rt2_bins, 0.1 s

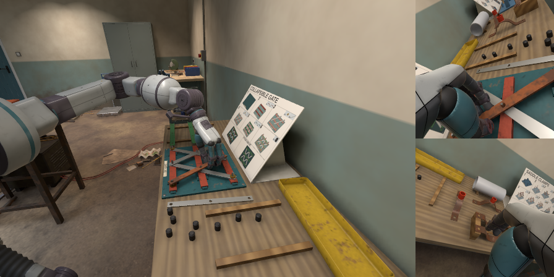R 629 -171 171, 0 0 -100, 100 0 0, 119, tips 21 -14 152, 30 130 154, 6 130 155. L 722 399 34, 5 -3 -100, -77 64 -6, 14, tips 22 -40 153, 34 -74 155, 9 -74 154. Camera 826 -196 424, -16 89 -43, 99 17 -2

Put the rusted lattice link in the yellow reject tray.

0 128 128 128 128 128 128 0 128 128 128 128 128 128 128 128 128 128 128 132 128 128 128 255 128 128 128 128 128 128 128 128 128
